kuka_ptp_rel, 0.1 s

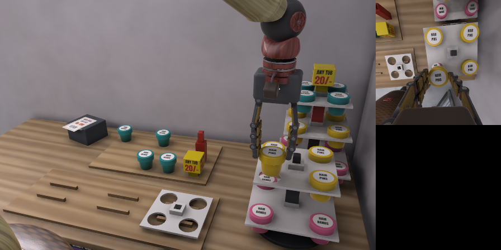R joints 37 14 26 82 0 57 -42, 519 -364 252, 0 -1 -100, 10 -100 1, 56. Torso joints 259. Base. Camera -122 -487 618, 80 42 -43, 45 -89 -4

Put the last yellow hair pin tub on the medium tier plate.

PTP_REL {A1 -0.14, A2 0.25, A3 0.30, A4 0.09, A5 -0.01, A6 -0.63, A7 0.15}
GRIP(53.0)
